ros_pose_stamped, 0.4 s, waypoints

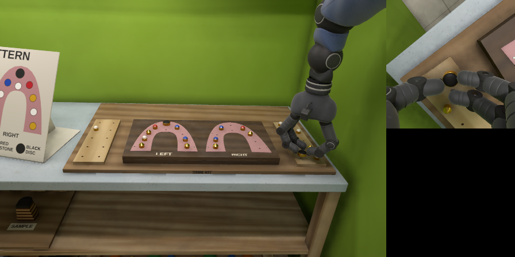R 796 -458 42, 1 -1 -100, 26 97 0, 11, tips 0 -20 159, 15 18 161, -15 8 159. Base. Camera 10 -442 484, 82 33 -47, 39 -92 4
pose: {position: {x: 0.7961, y: -0.4576, z: 0.0421}, orientation: {x: 0.132, y: 0.991, z: -0.003, w: 0.003}}
gripper: {position: 0.0107}
thumb: {thumb_x: 0.0000, thumb_y: -0.0202, thumb_z: 0.1590}
index: {index_x: 0.0152, index_y: 0.0179, index_z: 0.1605}
middle: {middle_x: -0.0152, middle_y: 0.0080, middle_z: 0.1593}
base: {forward: 0.0000, left: 0.0000, turn_left: 0.000}

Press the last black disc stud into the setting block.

pose: {position: {x: 0.8130, y: -0.4047, z: 0.0744}, orientation: {x: 0.041, y: 0.999, z: -0.001, w: 0.004}}
gripper: {position: 0.0080}
thumb: {thumb_x: 0.0000, thumb_y: -0.0188, thumb_z: 0.1579}
index: {index_x: 0.0152, index_y: 0.0160, index_z: 0.1593}
middle: {middle_x: -0.0152, middle_y: 0.0088, middle_z: 0.1599}
base: {forward: -0.0002, left: 0.0004, turn_left: 0.000}
